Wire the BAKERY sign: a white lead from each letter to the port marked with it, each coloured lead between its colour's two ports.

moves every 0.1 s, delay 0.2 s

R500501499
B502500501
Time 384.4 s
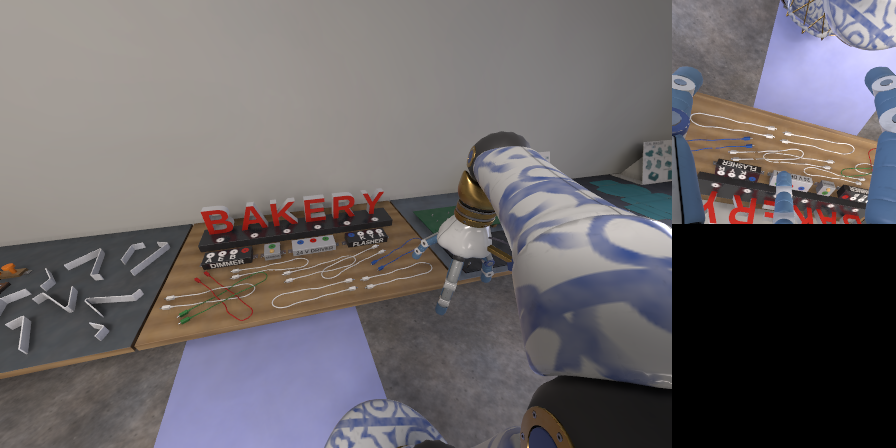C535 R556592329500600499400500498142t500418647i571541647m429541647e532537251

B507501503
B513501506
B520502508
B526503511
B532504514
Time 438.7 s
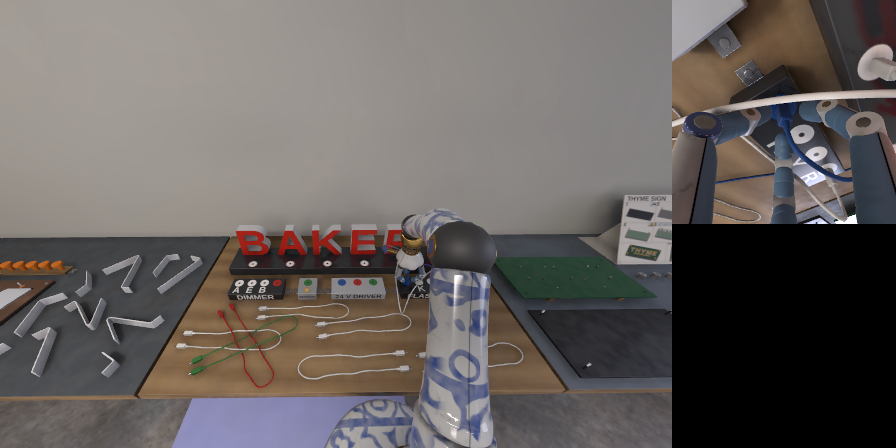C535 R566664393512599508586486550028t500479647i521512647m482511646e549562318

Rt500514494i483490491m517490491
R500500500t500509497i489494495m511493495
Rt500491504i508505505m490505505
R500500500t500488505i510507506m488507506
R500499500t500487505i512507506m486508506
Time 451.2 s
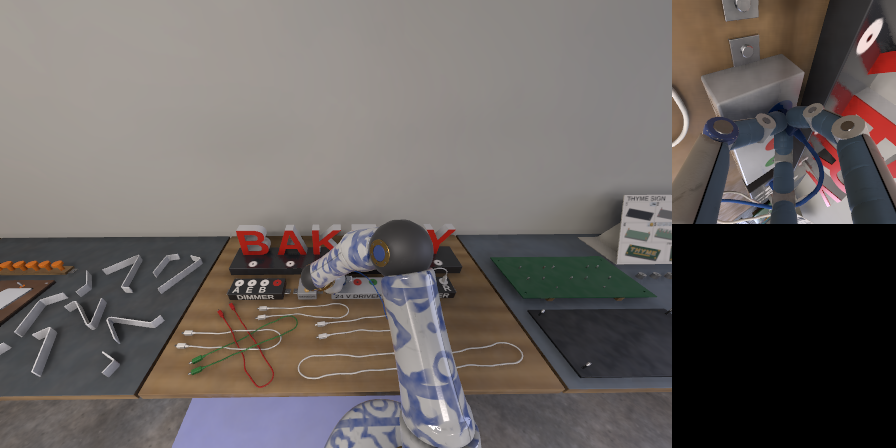C535 R504667392531575558538434565004t500494643i511506645m489506645e524561317

R500501501499500500500
R501501502
Rt500507495i476488484
R501503501t500508495i476490484m523489484
hold
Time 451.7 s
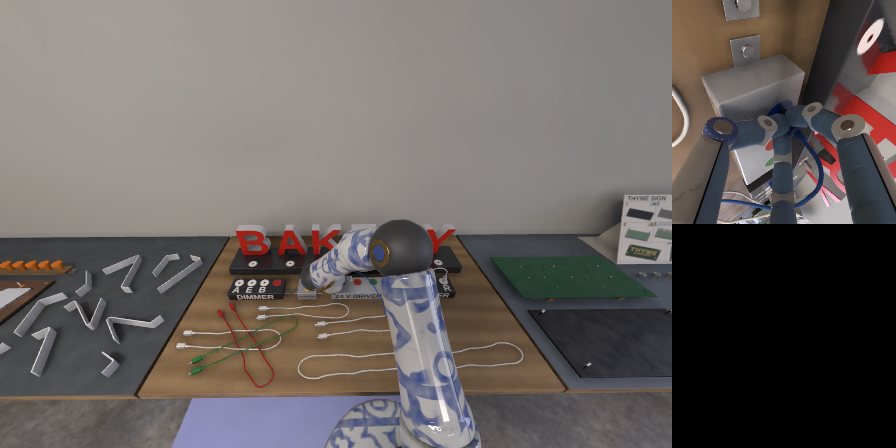C535 R504667391532575558537434565002t500497641i511504645m489505644e524560317

hold
R501501501t500506497i482493490m517493490
R501500501t500502499i494498497m505498497
R501500501t500499500i501500500m499500500
R501500501i501501500m499501500
Rt500498500i501501500m499501500
R501500500t500498500i501502500m499502500
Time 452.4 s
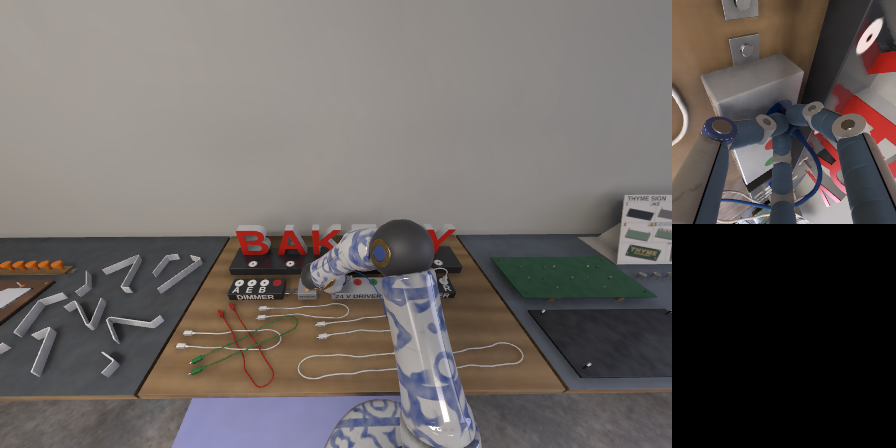C535 R504666391531575558537434566006t500495642i513504645m487505645e524560316

Rt500496500i503503500m497503500
R500500500
R499499499m499501500
R498497498t500496501i501502500m499501500
R498494495t500493503i501502501m499502501
R496490492t500492504i501503501m498502501
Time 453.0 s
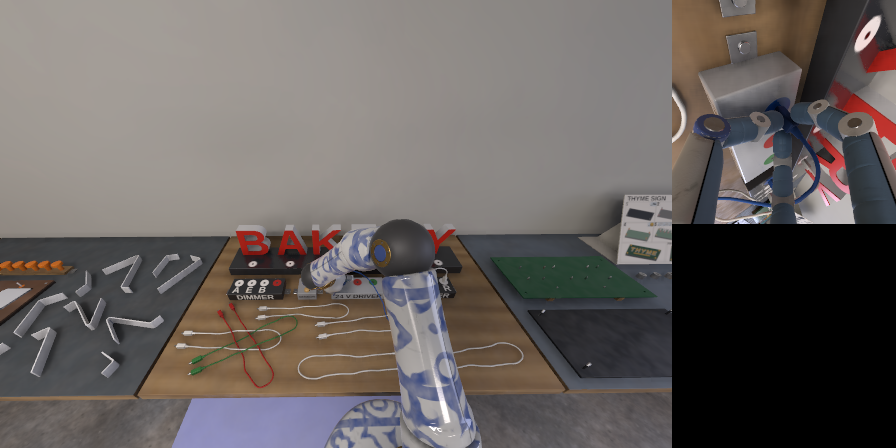C535 R504666391532575558538434565013t500491642i516507645m485507645e524560316

R494483488t500493503
R491476483t500495502m499502501
R487468476m499501501
R487460471499501500500
R495456465494504503500
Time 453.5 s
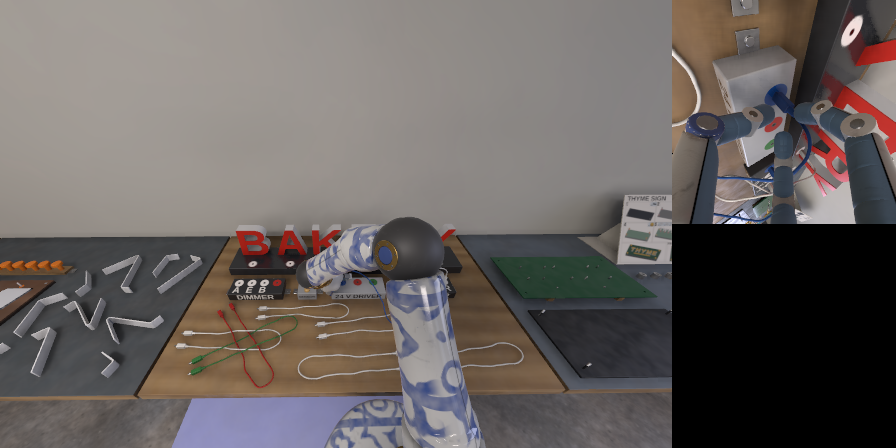C535 R500656385531575558537434565023t500481646i517510646m483510646e524552306

R510458462489508506500i501501500
R534473465483512510500
R554489470479515514500
R564498474477517518500
R566500474476519521500
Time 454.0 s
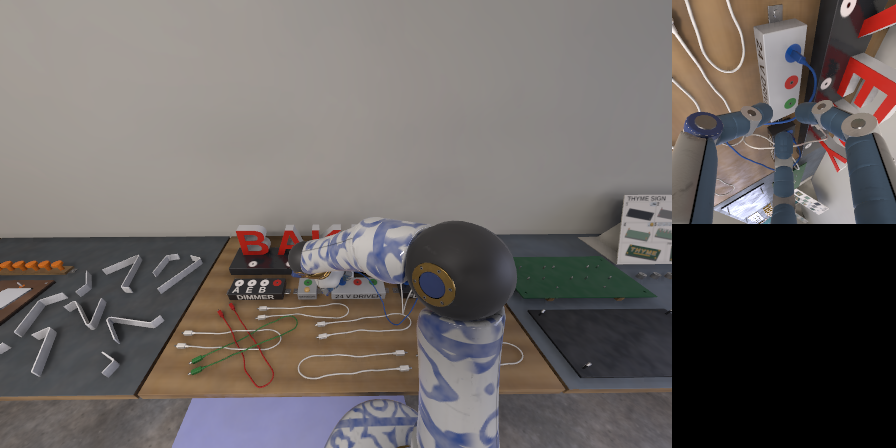C535 R504638368530585544549447569025t500480646i517510646m482510646e530542288

R566503475476520524500
R566505476478521527500
R566508476480520528500e538507512
R566512475482520530500
R566517475484520530500
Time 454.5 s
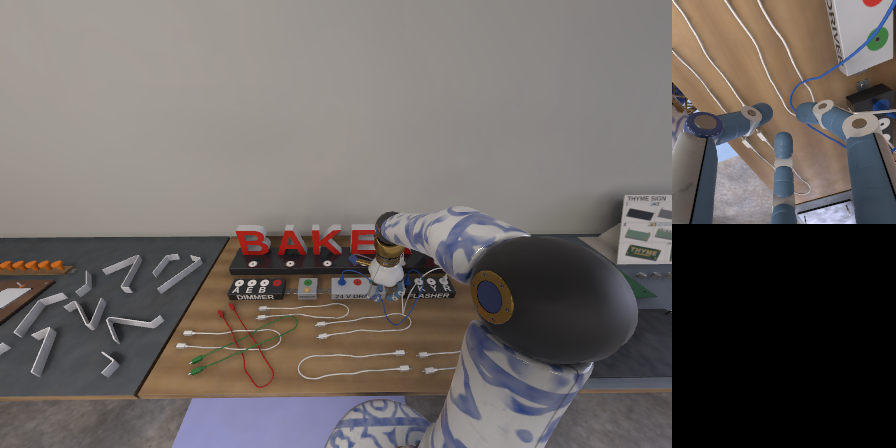C535 R539639352494600497584506555025t500480646i518511646m482510646e546540281

R565521474487520530500
R564525473490518528500
R560530473492516525500
R546539477494513520500e560540504
R528544482497510516500
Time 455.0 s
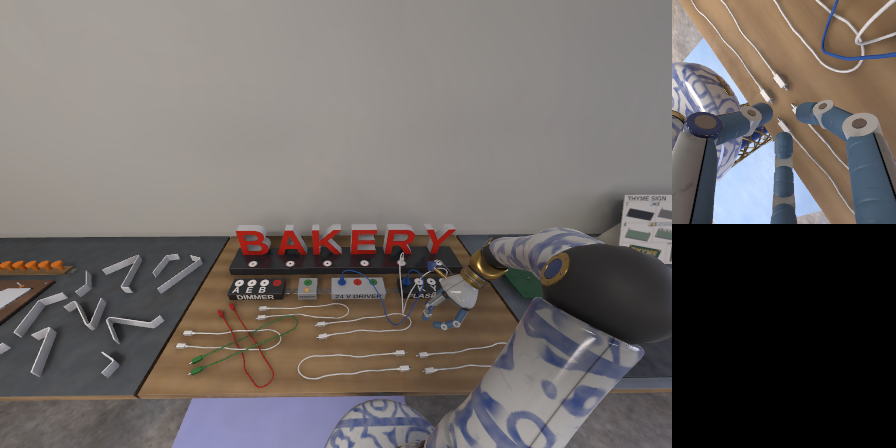C535 R568646339444582487579557521025t500480646i518511646m482510646e571550288

R511537490499505509500
R501525496
R497512499
hold
hold
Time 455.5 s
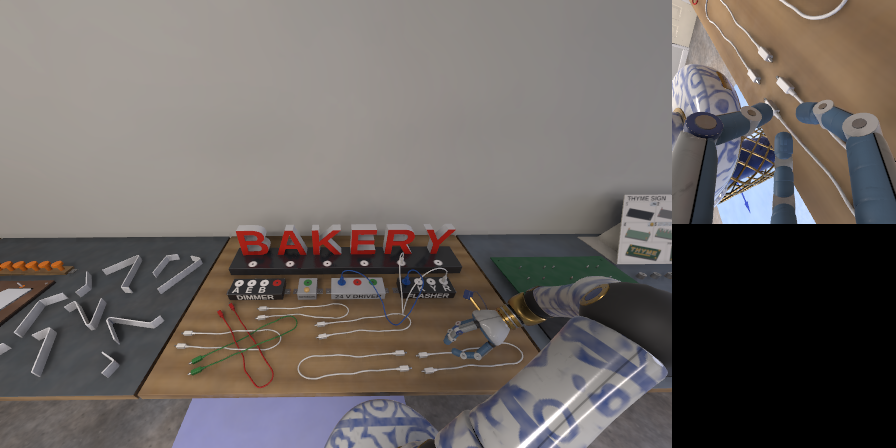C535 R581663331424565492565576507025t500480646i518511646m482510646e592567289

hold
hold
R494504500
R487508500
R479512500500501500500
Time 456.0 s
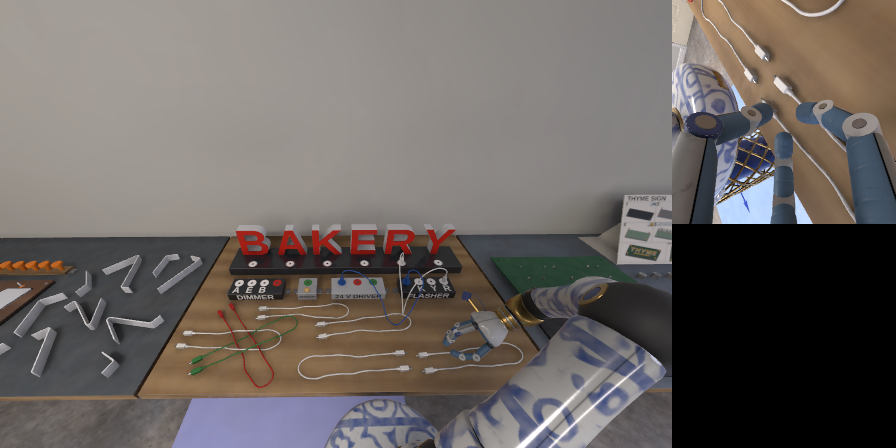C535 R580664331425566492565575507025t500480646i518511646m482510646e592567290

R473515500
R473516499
R479516499
R486514500
R492511500
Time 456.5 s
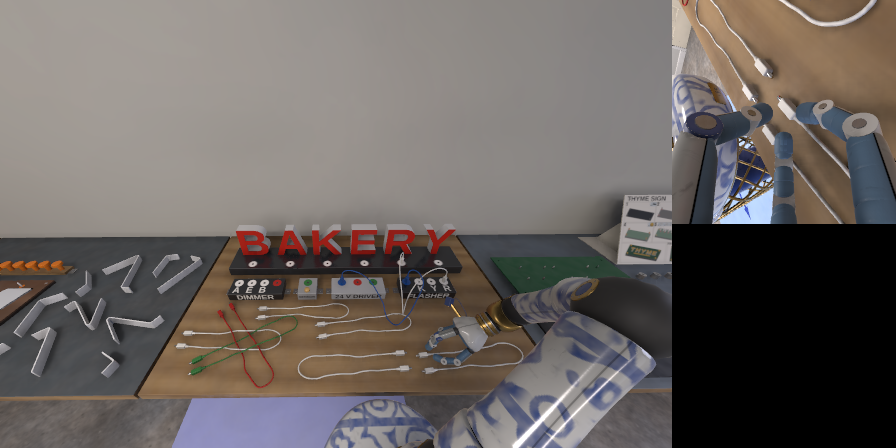C535 R568671331425566493565575506025t500480646i518511646m482510646e591566291

R496507500
R498505500
hold
Ri500501501m500501500
hold
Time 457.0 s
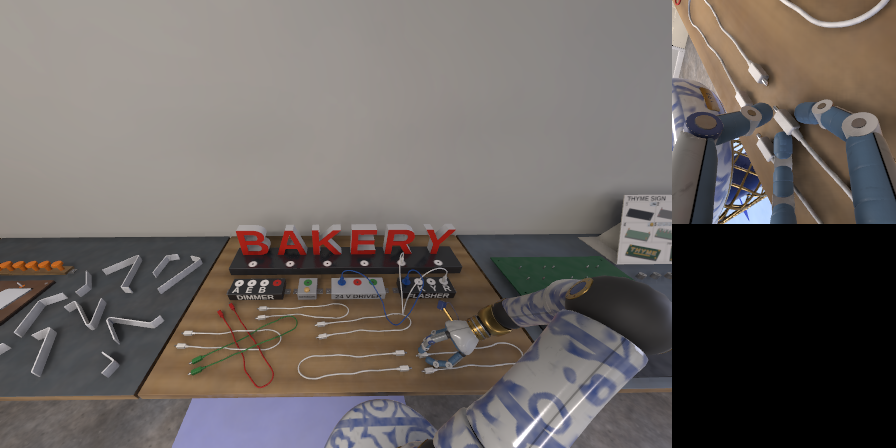C535 R565675331425566493565575506023t500480646i517509646m482509646e591568293

R499502499m500502501
Rt500502501i499501501m502501501
Rt500504501i496499501m504499501
R500503500t500504500m504499500
Rt500506500i495499500m505498500
Rt500502499i498500499m503500499
Rt500505498i494498497m506498497
Rt500507496i490496495m510496495
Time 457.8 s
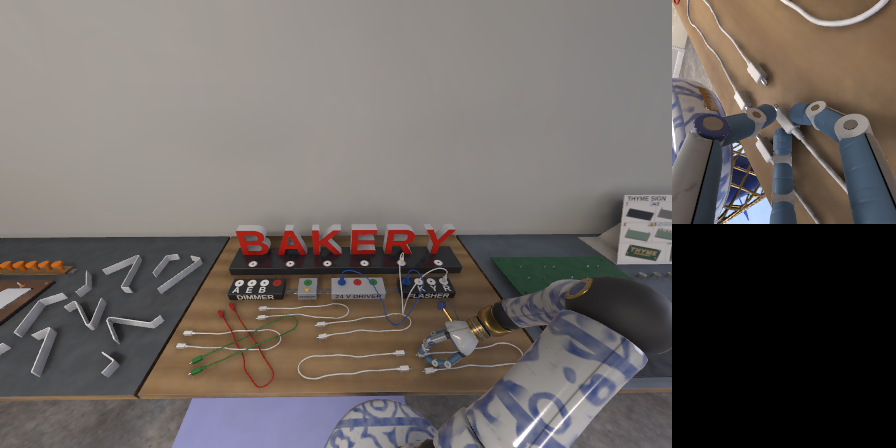C535 R565675331425566493565575506015t500484647i514506647m486506646e591568293

hold
Rt500504498
hold
hold
hold
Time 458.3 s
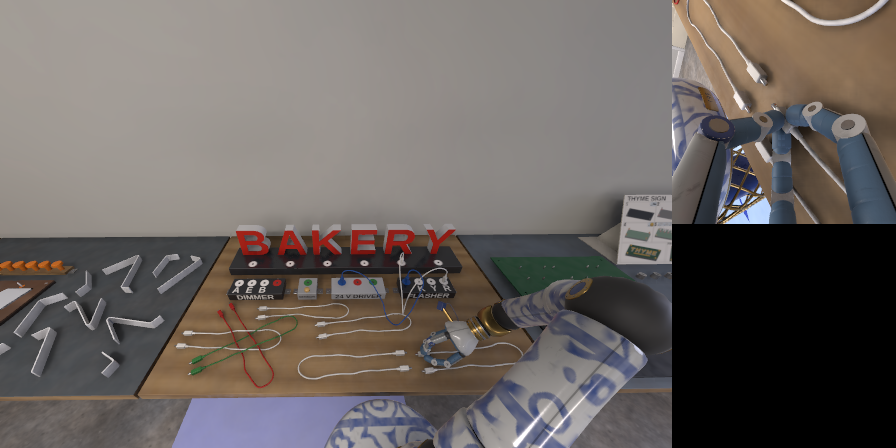C535 R565675331425566493565575506006t500492643i512504645m488504645e591568293

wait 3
R500500500
R500497500
R499493500
R499489500
R500483500
R501478500
R500479500
